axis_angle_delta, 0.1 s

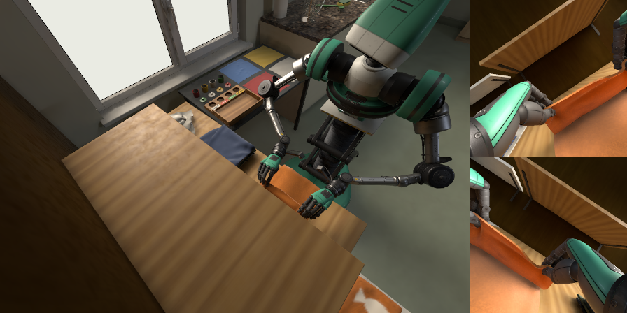R 586 -94 78, 73 19 -66, 66 9 75, 0, tips 14 41 124, 22 53 126, 1 51 125, -13 47 122, -27 49 109. L 592 99 80, 73 -18 -66, -66 10 -75, 0, tips 17 -45 124, 23 -55 127, 2 -48 124, -12 -47 122, -27 -49 109. Base. Camera 989 156 949, -39 -43 -81, -68 73 -6

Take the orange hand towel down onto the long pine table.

right position: -0.8 0.0 -1.6; rotation: -0.08 -1.00 0.00 2.4; thumb: 0.7 4.4 -2.9; index: -0.4 -2.9 -1.6; middle: 0.4 -1.2 -0.7; ring: 0.0 0.0 0.0; little: 0.0 0.1 0.0
left position: -0.9 0.1 -1.6; rotation: -0.08 -1.00 0.00 2.5; thumb: 0.5 -4.2 -2.8; index: -0.4 3.2 -1.6; middle: 0.3 1.0 -0.6; ring: 0.0 0.0 0.0; little: 0.0 0.0 0.0
